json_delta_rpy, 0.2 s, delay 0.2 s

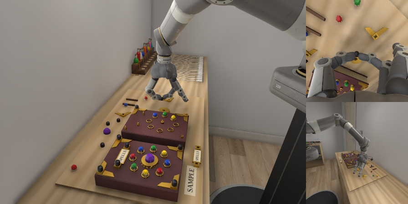R 445 -366 55, 1 0 -100, -100 -5 -1, 7, tips 0 -17 159, 30 107 170, 0 13 160, -30 106 171. Base. Camera 707 467 502, -22 -85 -47, -97 24 3

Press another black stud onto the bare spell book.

{"arm": {"position": {"x": -16.0, "y": 45.3, "z": 13.9}, "rotation": {"roll": 0.2, "pitch": 0.3, "yaw": -2.8}, "grip": 0.00, "index": {"index_x": 0.0, "index_y": -1.6, "index_z": 0.1}}}
